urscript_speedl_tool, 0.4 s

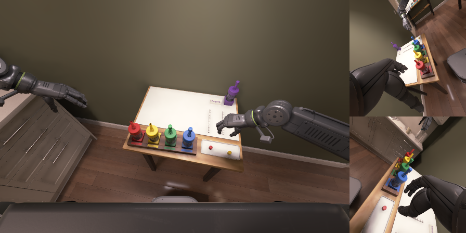R 216 504 267, -1 100 0, -93 -1 37, 33, tips 13 16 104, 20 62 105, 5 62 105, -8 34 55, -18 33 50. L -390 390 312, 0 100 0, -97 0 -26, 81, tips 13 10 103, 18 -89 104, 3 -90 105, -11 -90 102, -24 -88 86. Base. Head 0 55. Camera 1558, 0 82 57, 100 0 0

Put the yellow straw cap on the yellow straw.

speedl(in_tool([-0.028, -0.123, 0.182, 0.01, -0.01, 0.02]), a=5) # right
rq_move(150) # right
set_thumb([0.000, 0.000, 0.000]) # right
set_index([0.000, 0.000, 0.000]) # right
set_middle([0.000, 0.000, 0.000]) # right
set_ring([0.000, 0.000, 0.000]) # right
set_little([0.000, 0.000, 0.000]) # right
speedl(in_tool([0.000, 0.000, 0.000, 0.00, 0.00, 0.00]), a=5) # left
rq_move(0) # left
set_thumb([0.000, 0.000, 0.000]) # left
set_index([0.000, 0.000, 0.000]) # left
set_middle([0.000, 0.000, 0.000]) # left
set_ring([0.000, 0.000, 0.000]) # left
set_little([0.000, 0.000, 0.000]) # left
set_base([0.000, 0.000, 0.000])
set_head([0.00, 0.00])
